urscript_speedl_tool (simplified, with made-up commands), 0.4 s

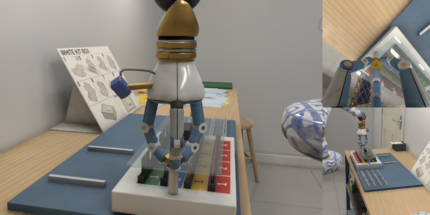R 23 178 463, 1 100 0, -2 0 100, 21, tips 0 -18 146, 16 9 145, -15 10 145. Base. Camera 298, 0 21 98, 100 -2 0

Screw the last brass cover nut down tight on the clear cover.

speedl(in_tool([0.002, 0.000, 0.001, 0.01, -0.01, 1.93]), a=5)
rq_move(244)
set_thumb([0.000, 0.000, 0.000])
set_index([0.000, 0.000, 0.000])
set_middle([0.000, 0.000, 0.000])
set_base([0.000, 0.000, 0.000])
